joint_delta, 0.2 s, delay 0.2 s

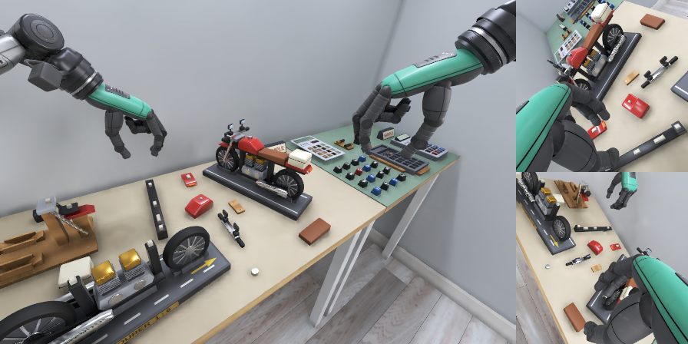R joints 130 80 -81 104 119 -86 -23, 465 -296 293, 0 0 -100, 57 82 0, 42, tips 15 18 124, 24 75 125, 6 75 125, -10 40 66, -21 39 59. L joints 109 23 -73 49 106 -80 -50, 686 102 193, 5 1 -100, -25 97 0, 38, tips 15 -20 124, 23 -73 125, 6 -73 125, -10 -40 66, -22 -39 59. Torso joints 134. Base. Camera 214 -18 428, 81 -25 -53, -24 -97 7

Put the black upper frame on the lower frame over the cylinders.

R500500500500501500500501t500499500r500500500l500500500 L500500500500500500500501t500500500m500500500r500500500l500500500 B501498499
